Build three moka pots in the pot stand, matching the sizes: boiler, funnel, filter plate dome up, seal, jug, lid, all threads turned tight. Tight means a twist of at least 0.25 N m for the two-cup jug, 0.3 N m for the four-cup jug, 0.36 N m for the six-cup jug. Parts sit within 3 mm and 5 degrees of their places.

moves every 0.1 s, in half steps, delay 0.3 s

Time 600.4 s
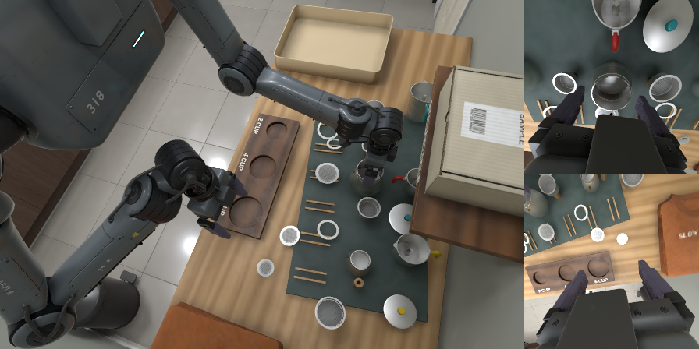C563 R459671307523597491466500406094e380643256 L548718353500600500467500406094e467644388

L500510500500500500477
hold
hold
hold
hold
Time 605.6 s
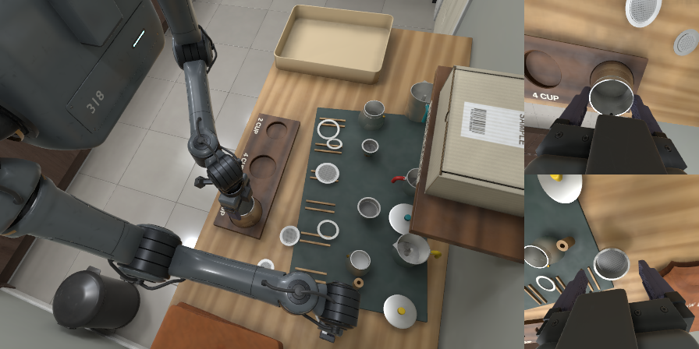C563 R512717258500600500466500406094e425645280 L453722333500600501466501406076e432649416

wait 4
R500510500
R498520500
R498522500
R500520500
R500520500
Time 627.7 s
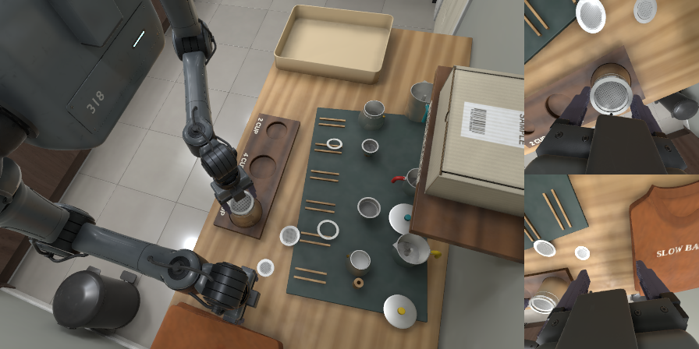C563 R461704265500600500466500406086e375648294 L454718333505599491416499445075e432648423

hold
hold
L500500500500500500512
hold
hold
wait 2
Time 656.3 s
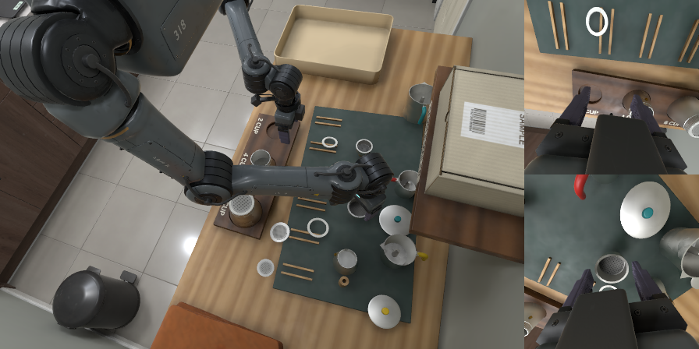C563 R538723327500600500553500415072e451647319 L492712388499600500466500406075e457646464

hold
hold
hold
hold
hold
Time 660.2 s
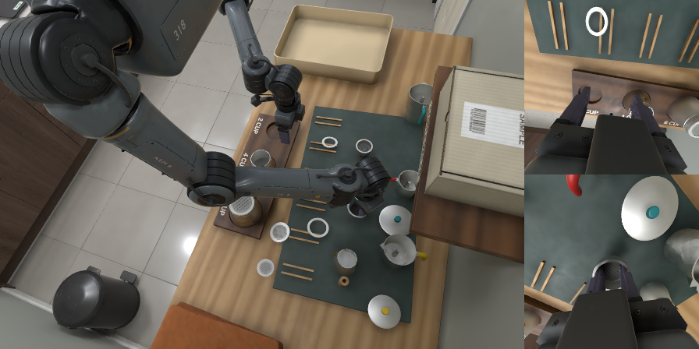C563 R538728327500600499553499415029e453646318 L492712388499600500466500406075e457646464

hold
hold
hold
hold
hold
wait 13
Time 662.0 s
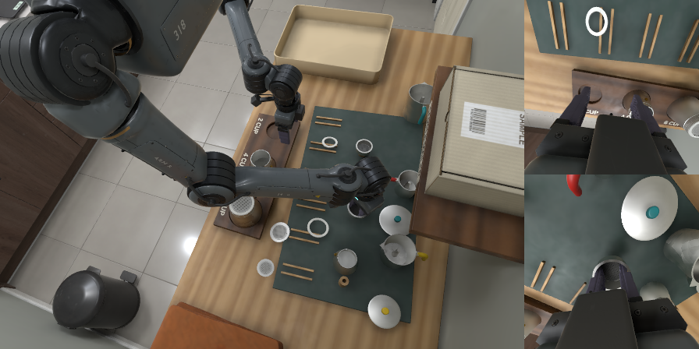C563 R538728327500600499553499415029e453646317 L492712388499600500466500406075e457646464

hold
hold
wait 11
R500502500502490502500
R500502500502478502500
R500502500502472502500
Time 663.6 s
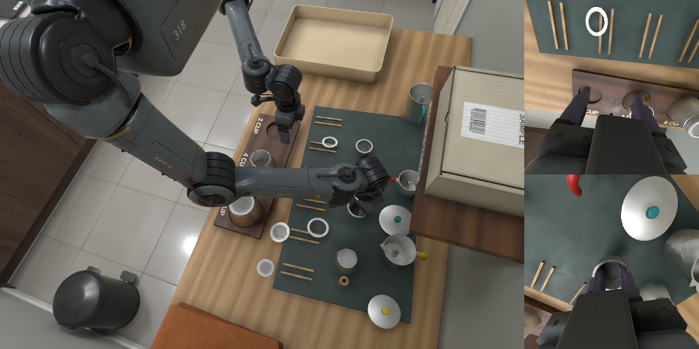C563 R538728327500600499553499415029e452646317 L492712388499600500466500406075e457646464

R500502500502470502500
R500502500502468502500
R500502500502466502500
R500504500500464500500
R500504500500464500500
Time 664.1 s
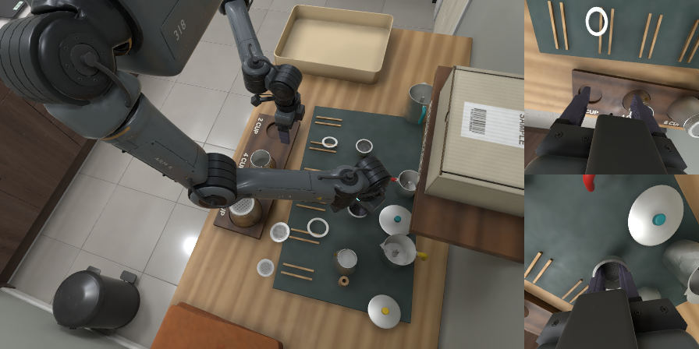C563 R538728327500600500566500425028e453646316 L492712388499600500466500406075e457646464

R500504500500464500500
R500504500500464500500
R500504500502466500500
R498506500502468500500
R498508500500478500500
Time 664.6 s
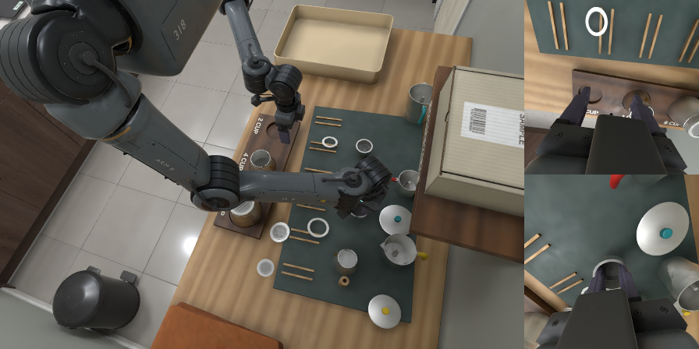C563 R538727327499600500585500447027e455645314 L492712388499600500466500406075e457646464

hold
hold
hold
hold
hold
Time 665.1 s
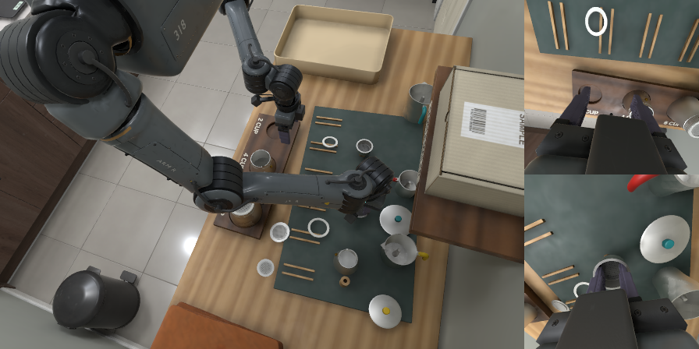C563 R538727327499600500591501459028e457644313 L492712388499600500466500406075e457646464

hold
hold
hold
hold
hold
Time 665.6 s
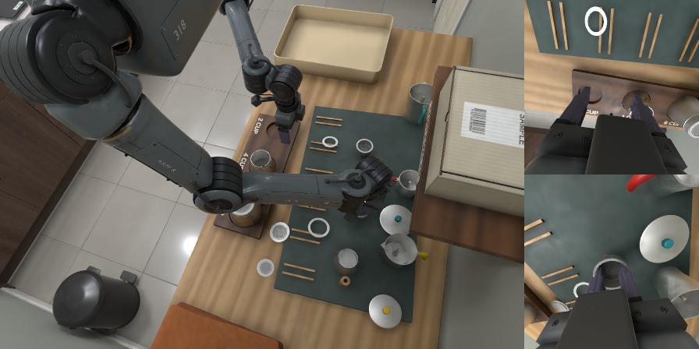C563 R538727327499600500591500459028e456644313 L492712388499600500466500406075e457646464

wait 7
R496508499
hold
hold
hold
hold
hold
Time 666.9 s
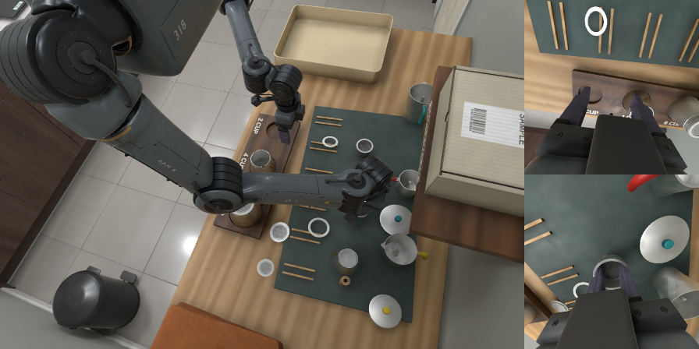C563 R539727327500600500591500460028e457644313 L492712388499600500466500406075e457646464

hold
hold
hold
hold
hold
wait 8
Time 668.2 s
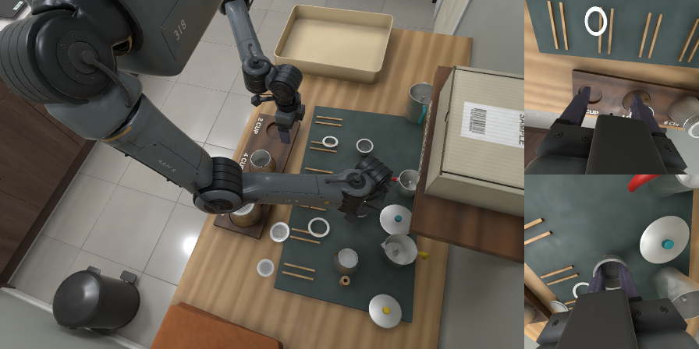C563 R539727327500600500592500460028e456644313 L492712388499600500466500406075e457646464

hold
hold
hold
hold
hold
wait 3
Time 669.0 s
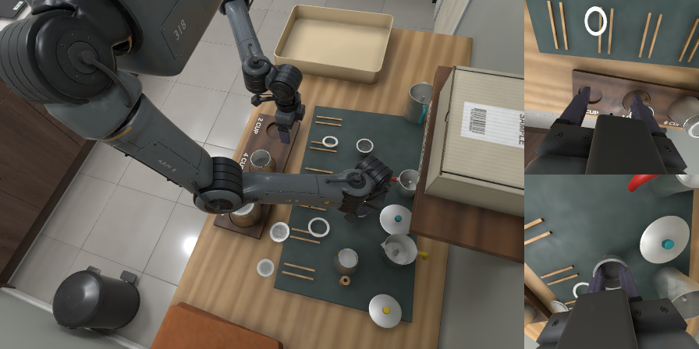C563 R539727327500600500591500460029e457644313 L492712388499600500466500406075e457646464

hold
hold
hold
hold
hold
hold
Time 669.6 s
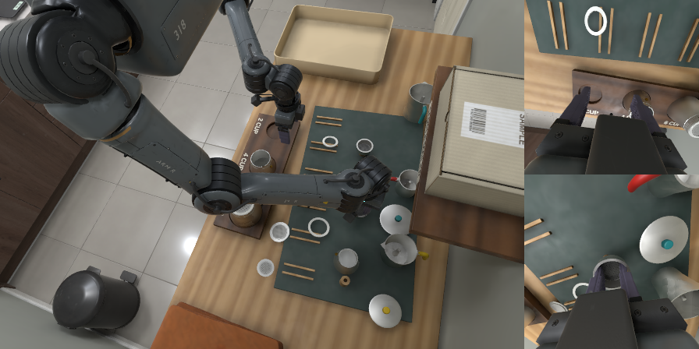C563 R539727327501600500591499460029e456645313 L492712388499600500466500406075e457646464

hold
hold
hold
hold
hold
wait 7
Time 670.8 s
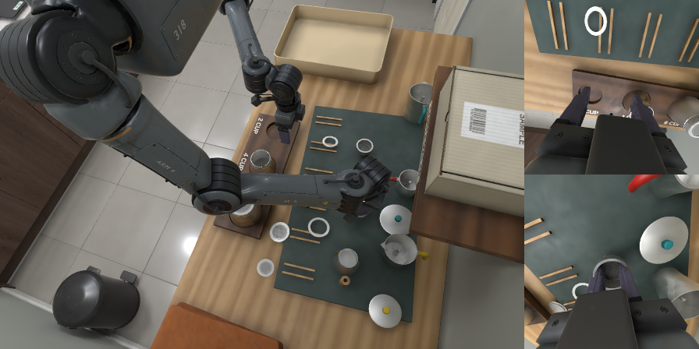C563 R539727327501600500592499460029e456645312 L492712388499600500466500406075e457646464

hold
hold
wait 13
R495506497501500504488 L505500493496516499510
L512500484489534496500
L520498472482556489500
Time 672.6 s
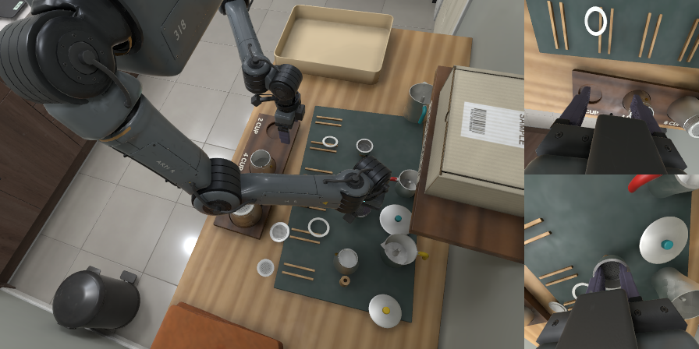C563 R538727327501600500592499460029e456645312 L492712388499600500466500406075e457646464

R495504497 L528498463479578483500
R502486500 L534498460478588477500
R504470499 L536496460477590471500
R494470489504500499500 L534498460478588465500
R484476474508500497500 L534498460481588461500
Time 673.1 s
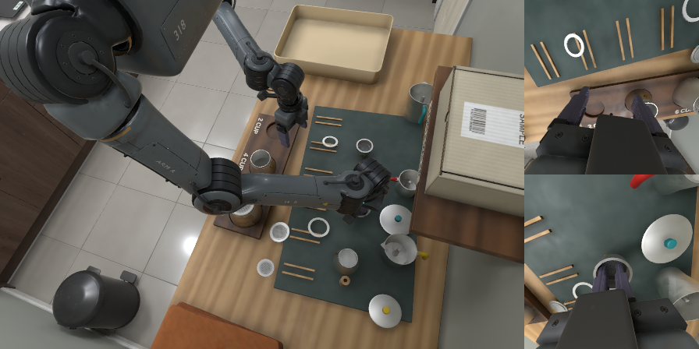C563 R538728327500600500592500460017e456644313 L496712382504599488431494428085e441644459

R473488460512500496500 L534498458483586458500
R468498453515500495500 L535500458484584454500
R465500451515500493500 L535500458485580448500e571512549
R466504453513500494500 L534500460487578445500e577510550
R471518458512500496500 L534502460490576441500e580506543
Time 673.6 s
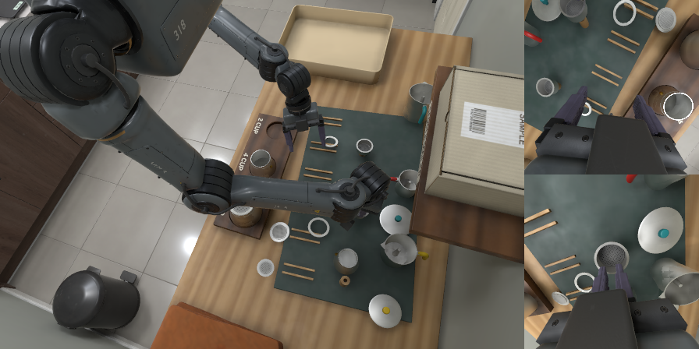C563 R534721320502600507592501460017e448647314 L507712370515590459403521511085e439643457

R480532467510500498500 L536504460491572435500e579504535
R491548481506500499500 L536506460493568432500e573502526
R497558494 L534506462494564430500e569502515
R500554500 L535508464496560426500e564500506
R500542500 L535510464497558421500e560502496
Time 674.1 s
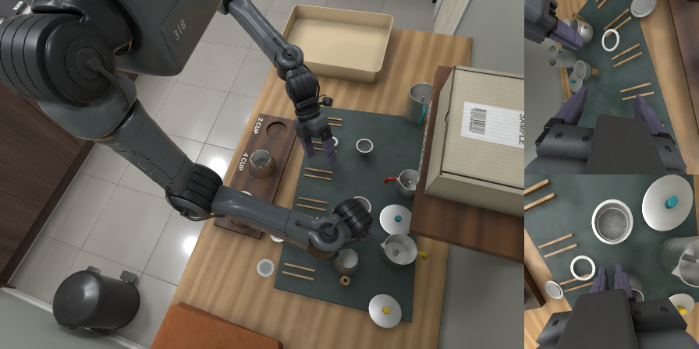C563 R527725310506598518592501460017e443648312 L515712360523576439450563559085e456645466

R498530498 L533512464498554417500
R500518498 L532514462498548417500
R500508500 L532514462500542415500
L534514462502538413500
L531526464502532415500
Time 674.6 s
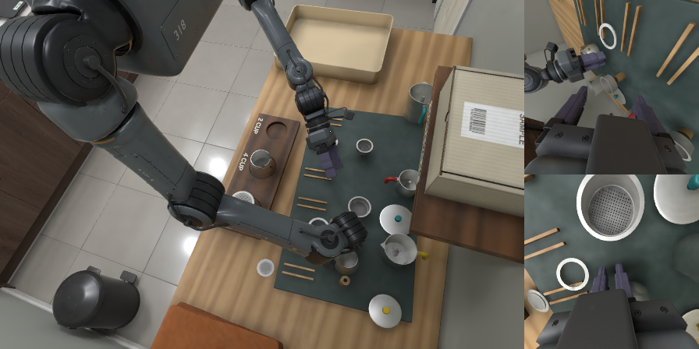C563 R526738309506598519592502461017e445647307 L524715349530553421539569561085e473646466

L527536469503526420500
L515538479501516447500
L507536491500506476500
L502524500501502492500e511500472
hold
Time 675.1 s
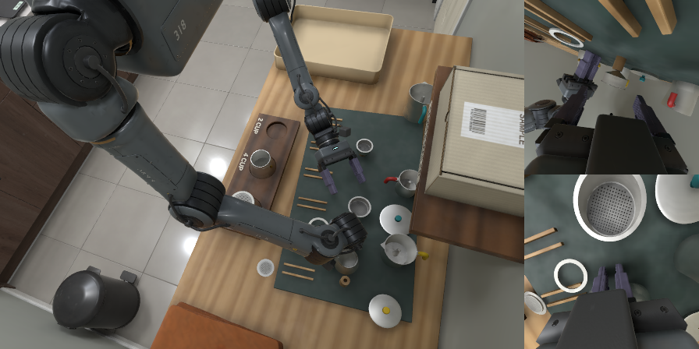C563 R526739309506598519592502460017e445647307 L533721339534528410592511538085e486647452

hold
hold
hold
hold
hold
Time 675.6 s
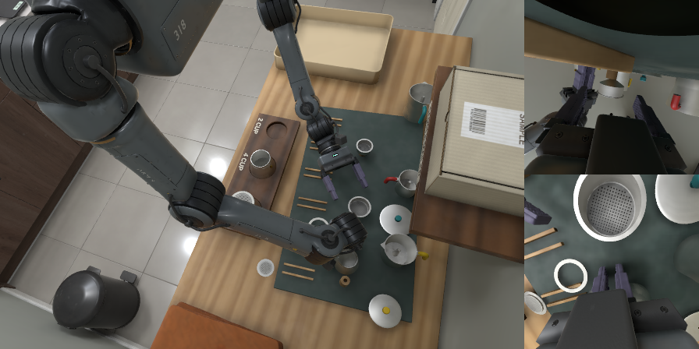C563 R526739309506598519592502460017e445647307 L534726338534524409594500535085e489648445

L504504489
L508508476
L512508465
L514510465
L514510465
L514510465502500500500
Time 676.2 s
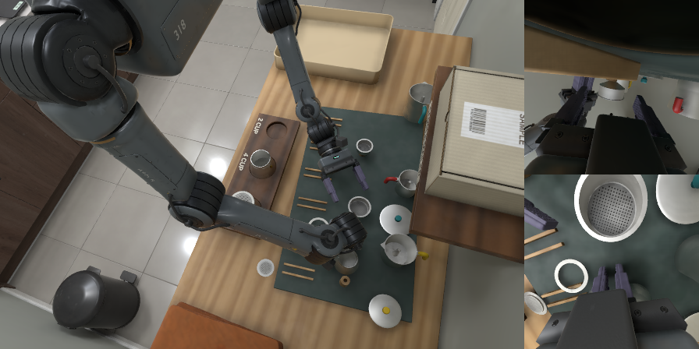C563 R526739309506598519592502460017e445647307 L535727335534525409594500535085e489648439

L513510467
L510508474500500500464
L504506487500500500500
L502502498
hold
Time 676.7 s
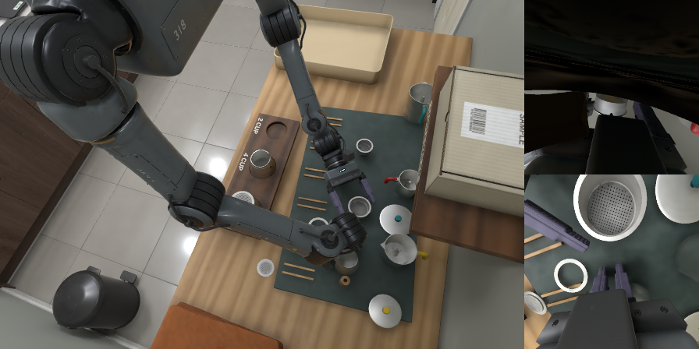C563 R526739309506598519592502460017e445647307 L539730326534525409594500535085e491647427

L500500500
hold
hold
hold
hold
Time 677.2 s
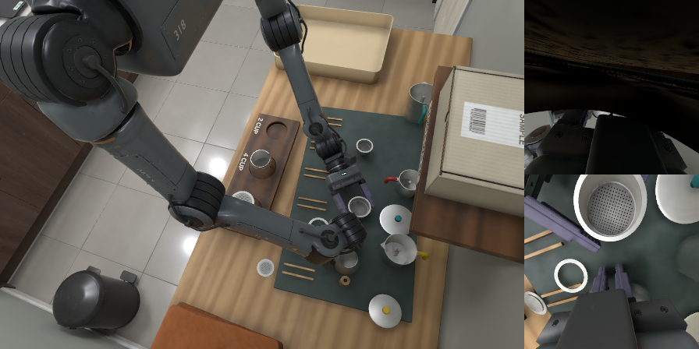C563 R526739309506598519592502460017e445647307 L539730325534525409594500535064e491646423

hold
hold
hold
hold
L498500498500500502490
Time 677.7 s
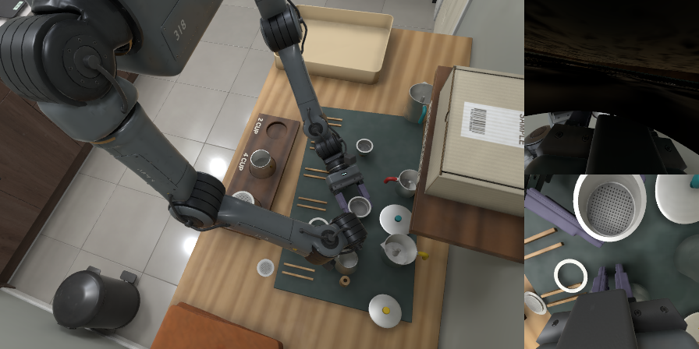C563 R526739309506598519592502460017e445647307 L539730325535525410593499536057e491646423

hold
hold
hold
hold
hold
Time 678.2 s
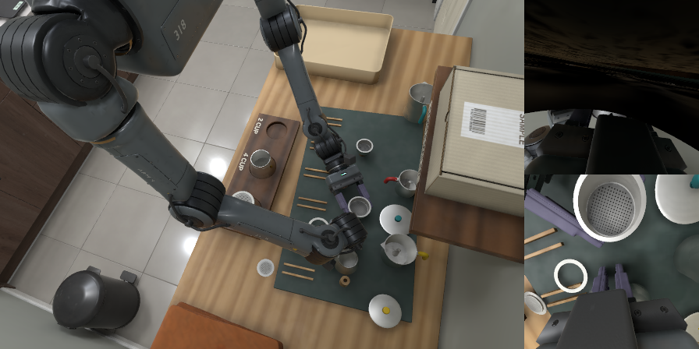C563 R526739309506598519592502460017e445647307 L539730325535525410593499536057e491646423

R500504500
R500508500
R500510500 L498498498
R498512500 L498496498
R498516500 L498494498
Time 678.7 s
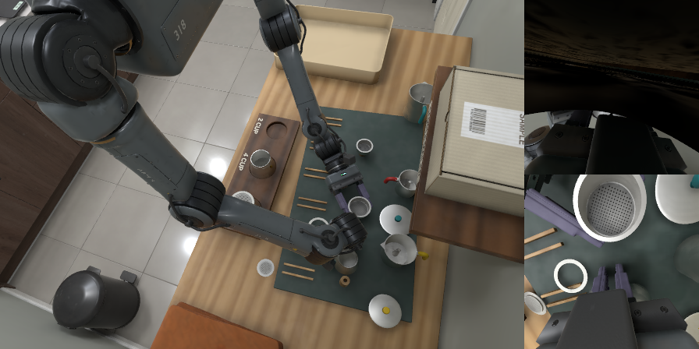C563 R526740309506598519592502461017e446647307 L539730325536525410593499537056e491646423

R498520500 L498490498
L500488498498504500500
L500486498
hold
hold
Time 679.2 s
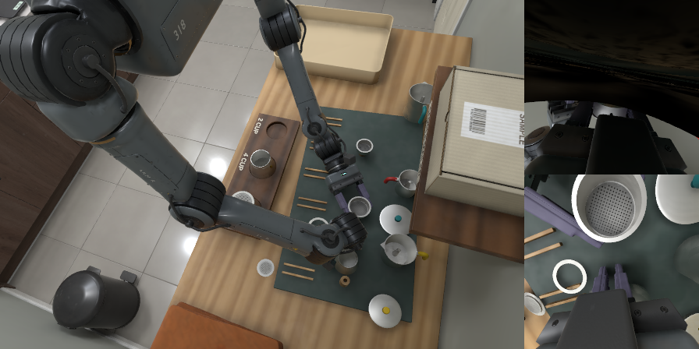C563 R527740309507598518592501461015e446647307 L539730325536526410593500537056e491646425

L499488496
R498520500
hold
hold
hold
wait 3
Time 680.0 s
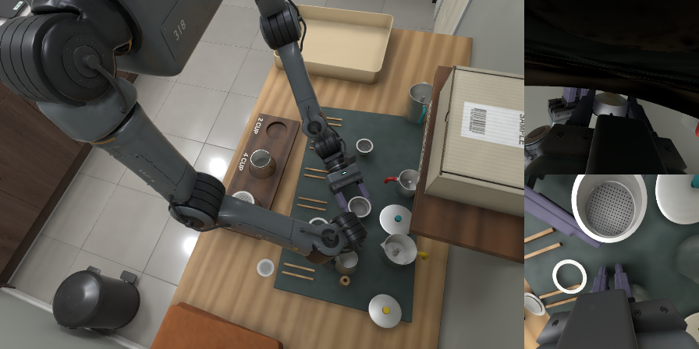C563 R526740309507598518592501461015e446647307 L539730325536526410593500537056e491647426

hold
hold
hold
hold
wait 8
R498522500
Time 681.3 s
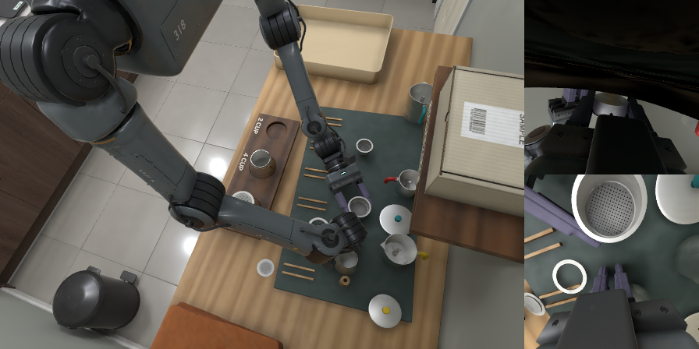C563 R526740309507598518592501461015e446647307 L539729325536525410593499537056e491647426

hold
R498524500 L501490494
R498526500 L501488494
L501486494
R498528500
L501484494
L501482494
R502500500500500500500 L502500500500500500500
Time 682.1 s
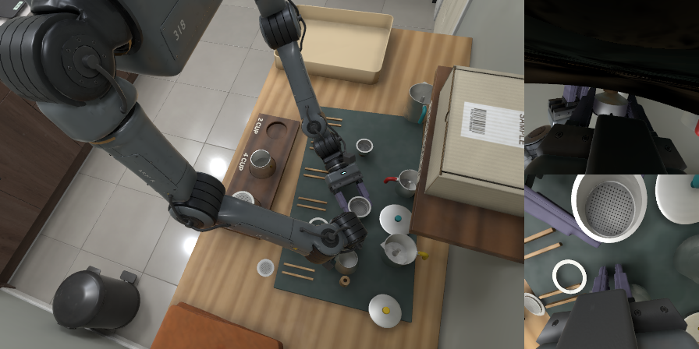C563 R527740309507598518592501461015e446647307 L539729325536526410593499537056e491647426

hold
hold
hold
hold
hold
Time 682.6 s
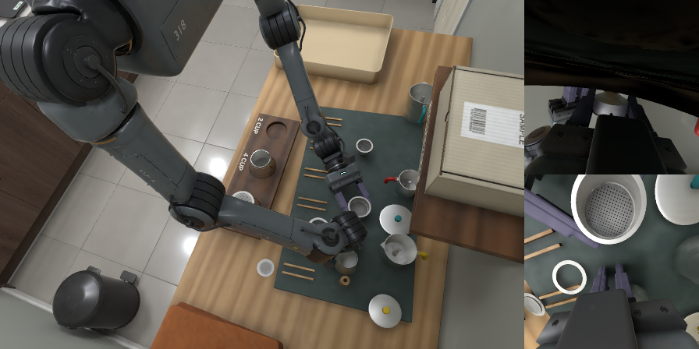C563 R527740309506598517592501461017e446647307 L539729325537526411593499538056e491647426

hold
hold
hold
hold
R500506500
R500510500 L502498500
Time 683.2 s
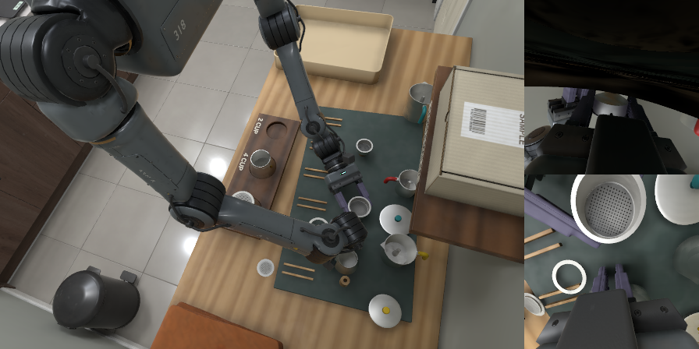C563 R527740309507598518592501461017e446647307 L539730325537526411592499538056e490647426

R500516500 L502496500
R500520500 L502494498
L502490498
L502488498
L503484495
L503482495
hold
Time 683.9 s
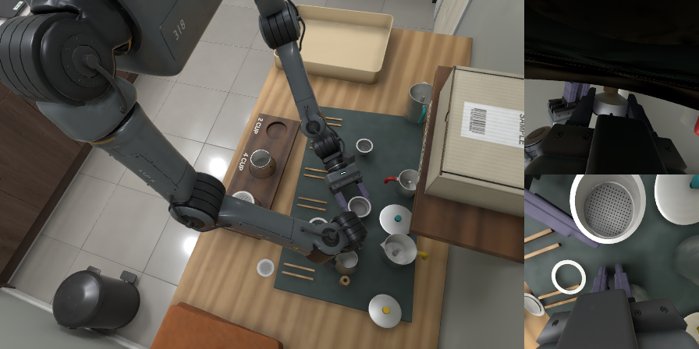C563 R527740309507598517592501461015e446647307 L539730325537527411592500538056e491647427

hold
hold
hold
hold
hold
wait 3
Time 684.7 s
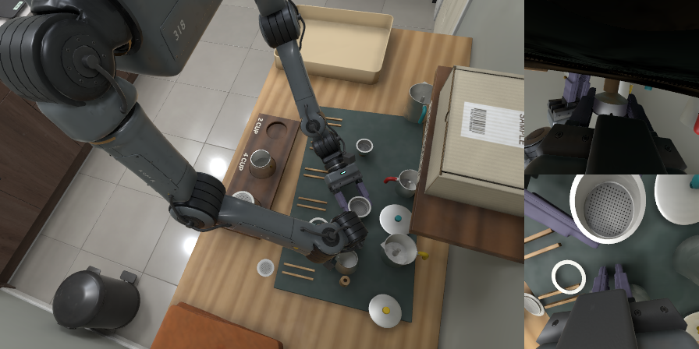C563 R527740309507598517592500461015e446647307 L539729326537528411592499538056e491647428

hold
hold
hold
hold
hold
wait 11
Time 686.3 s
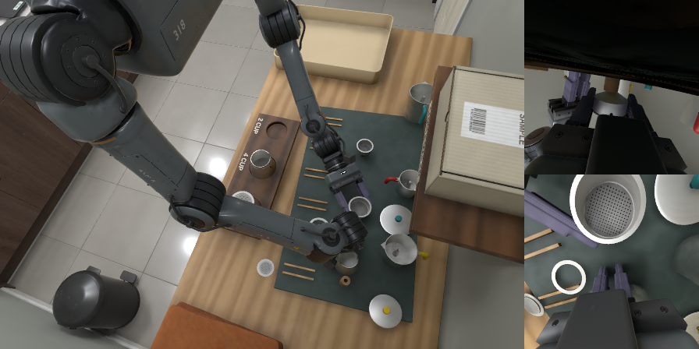C563 R527740309507598517592500461015e446647306 L539729326537527411592499538056e491647428

hold
hold
hold
hold
hold
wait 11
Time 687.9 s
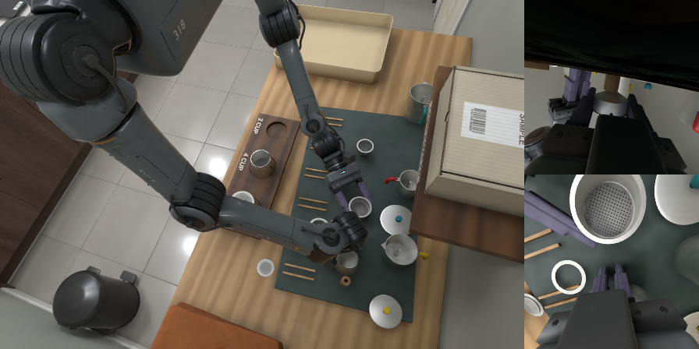C563 R527740309507598517592500461015e446647306 L539729326537527411592500538056e491647428

hold
hold
hold
hold
L503484491
L502484489
hold
L502484489
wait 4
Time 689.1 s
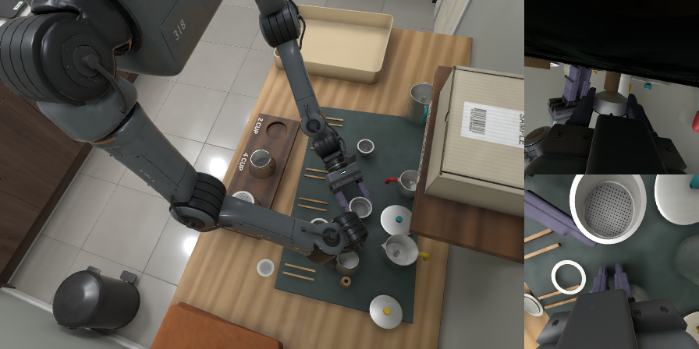C563 R528740309507598517592500460016e446647306 L539729326537528411592500539056e491647428

hold
hold
hold
hold
hold
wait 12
